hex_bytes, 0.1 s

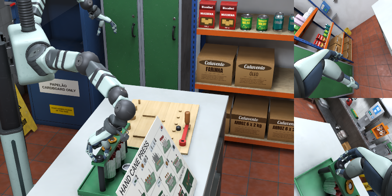R -187 852 1179, -1 100 -1, -100 -1 -3, 20, tips 8 21 104, 21 52 105, 3 55 105, -9 36 47. L -245 766 2238, 0 100 0, -93 0 -36, 81, tips 13 10 103, 18 -89 104, 3 -89 105, -11 -90 102. Base. Camera 1013, -1 47 88, 100 3 0

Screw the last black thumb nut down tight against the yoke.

800800800800800800EB479473E82881A84E81A7FE864826800800800800800800800800800000800800800800800800800800800800800800800800800
